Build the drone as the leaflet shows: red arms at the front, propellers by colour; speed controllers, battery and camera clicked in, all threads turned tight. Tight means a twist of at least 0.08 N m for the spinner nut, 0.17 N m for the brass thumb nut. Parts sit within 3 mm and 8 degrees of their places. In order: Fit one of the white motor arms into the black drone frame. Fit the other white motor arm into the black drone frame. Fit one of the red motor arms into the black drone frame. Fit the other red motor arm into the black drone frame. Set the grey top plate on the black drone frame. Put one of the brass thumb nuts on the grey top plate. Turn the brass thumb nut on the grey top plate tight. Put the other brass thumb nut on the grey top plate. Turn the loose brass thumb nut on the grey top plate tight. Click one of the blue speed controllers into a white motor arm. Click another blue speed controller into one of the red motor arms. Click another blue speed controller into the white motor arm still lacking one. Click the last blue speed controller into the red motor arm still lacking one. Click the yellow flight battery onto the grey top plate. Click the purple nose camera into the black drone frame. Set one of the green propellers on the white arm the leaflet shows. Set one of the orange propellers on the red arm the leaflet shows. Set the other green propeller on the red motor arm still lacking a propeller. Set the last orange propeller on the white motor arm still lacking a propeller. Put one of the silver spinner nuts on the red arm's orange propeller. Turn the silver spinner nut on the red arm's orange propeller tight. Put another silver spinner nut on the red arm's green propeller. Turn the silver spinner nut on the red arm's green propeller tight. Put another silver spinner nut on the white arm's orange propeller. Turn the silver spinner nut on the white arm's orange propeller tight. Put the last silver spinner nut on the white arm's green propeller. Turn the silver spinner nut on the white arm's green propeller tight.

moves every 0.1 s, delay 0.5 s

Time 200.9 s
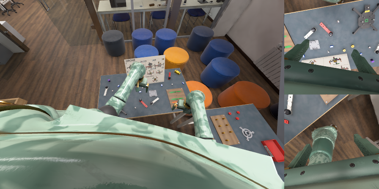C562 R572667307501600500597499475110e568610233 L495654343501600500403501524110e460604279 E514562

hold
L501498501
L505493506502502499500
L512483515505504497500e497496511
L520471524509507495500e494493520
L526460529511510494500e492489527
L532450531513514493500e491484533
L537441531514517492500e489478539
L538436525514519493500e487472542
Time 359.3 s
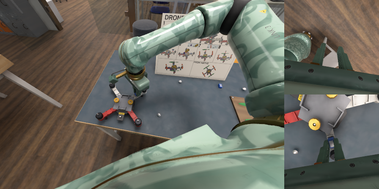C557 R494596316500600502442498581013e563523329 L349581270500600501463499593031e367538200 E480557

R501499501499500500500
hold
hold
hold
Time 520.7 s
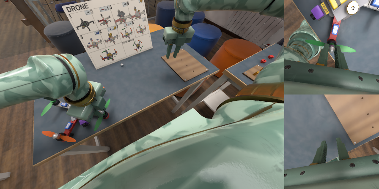C560 R537580353500600501599500512026e602518321 L461590281501600500529500596017e393544257 E471560

L500500500500548500500
L500500500501555500500e506522499
L500500500501557500500e504517499
L501500500500557500500e502507500
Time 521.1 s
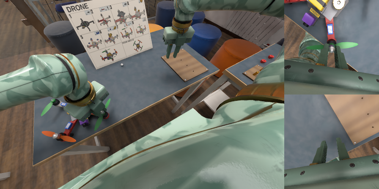C560 R537580353500600501599500512026e602518321 L461590281500600499556500583017e393547257 E471560

L501500500500557500500e501502500
L501500499500557500500e500500500
L500500499500558500500e500502499
L500500499500558500500e500502499
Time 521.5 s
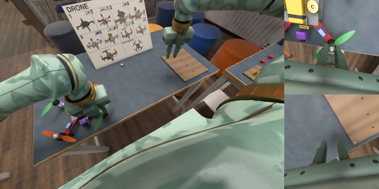C560 R537580353500600501599500512026e602518321 L461590281500600500594500534017e395554257 E471560

L500500499500555500500e500501499
L500500499500543500500
L500500499500527500510e499497500
L500500499500505500509
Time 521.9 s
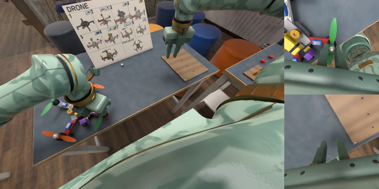C560 R537580353500600501599500512026e602518321 L461590281500600500589500454017e396556257 E471560

L500500500500485500500
L500499500500464500500
L500499500500448500500
L500499499500440499500
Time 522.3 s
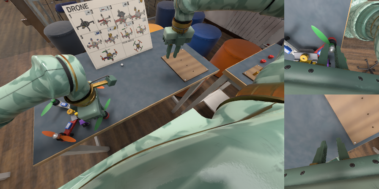C560 R537580353500600501599500512026e602518321 L461590281500600500532500405017e396557257 E471560

L500499499500438499500e495479500
L500499499500438500500
L500499500500439500500
L500499500500439500500
